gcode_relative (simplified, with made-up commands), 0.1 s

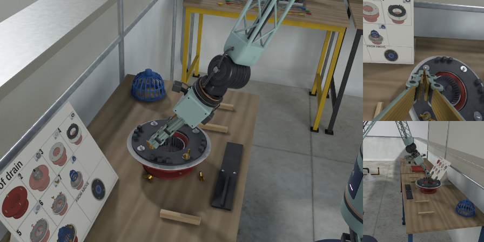R 796 241 153, 58 -5 -82, -11 -99 -1, 2. Base. Camera 517 1266 931, 16 -82 -55, -97 -23 5

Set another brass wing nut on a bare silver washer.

G91 G1 X0.0 Y0.0 Z0.0 A0.0 B0.0 C0.0 S0.0
